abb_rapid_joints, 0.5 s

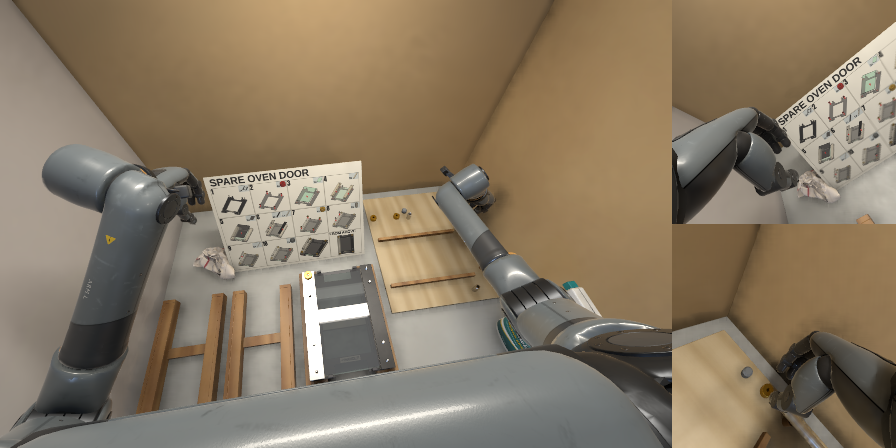R joints 18 31 -11 64 -3 -74 85, 576 -515 41, 0 0 -100, 26 -97 0, 30, tips 17 23 124, 26 70 125, 6 70 125, -13 40 67. L joints 7 31 -10 135 20 -97 29, 499 241 284, 0 0 -100, -100 1 0, 35, tips 17 -21 123, 26 -72 125, 6 -73 125, -13 -40 66. Torso joints 796. Base. Camera 121 -10 710, 57 -8 -82, -14 -99 0
T_ROB_R: MoveAbsJ [18.4,31.0,-11.4,64.3,-3.3,-73.7,85.2], vmax, fine, tool0;
T_ROB_R: g_MoveTo 30.1;
T_ROB_R: Set_thumb [17.3,23.3,123.6];
T_ROB_R: Set_index [25.6,69.7,124.6];
T_ROB_R: Set_middle [5.6,70.1,124.7];
T_ROB_R: Set_ring [-13.1,40.4,66.7];
T_ROB_L: MoveAbsJ [7.5,30.6,-9.8,134.6,19.7,-97.3,29.2], vmax, fine, tool0;
T_ROB_L: g_MoveTo 34.8;
T_ROB_L: Set_thumb [16.7,-21.1,123.3];
T_ROB_L: Set_index [25.8,-72.2,124.8];
T_ROB_L: Set_middle [5.6,-72.7,124.5];
T_ROB_L: Set_ring [-13.1,-40.1,66.3];
Set_torso [796.4];
Set_base [0.0,0.0,0.0];

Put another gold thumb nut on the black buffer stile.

T_ROB_R: MoveAbsJ [20.6,28.8,-13.8,54.3,-4.8,-66.3,88.4], vmax, fine, tool0;
T_ROB_R: Set_thumb [17.4,23.4,123.6];
T_ROB_R: Set_index [26.0,69.7,124.5];
T_ROB_R: Set_ring [-13.1,40.4,66.8];
T_ROB_L: g_MoveTo 34.7;
T_ROB_L: Set_thumb [16.6,-21.2,123.3];
T_ROB_L: Set_index [25.9,-73.1,124.2];
T_ROB_L: Set_middle [5.6,-73.2,124.3];
T_ROB_L: Set_ring [-13.2,-40.0,66.3];
Set_base [-0.1,0.0,0.0];
